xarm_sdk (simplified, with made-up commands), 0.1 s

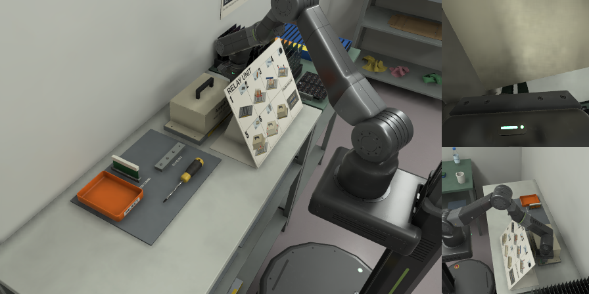R 628 -260 41, 1 7 -100, 98 -19 -1, 8. Base. Camera 74 901 934, 34 -66 -68, -87 -50 5
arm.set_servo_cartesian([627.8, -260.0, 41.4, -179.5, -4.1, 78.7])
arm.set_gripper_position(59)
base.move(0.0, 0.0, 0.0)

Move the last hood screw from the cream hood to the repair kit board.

arm.set_servo_cartesian([627.9, -259.8, 41.3, -179.5, -4.1, 94.6])
arm.set_gripper_position(0)
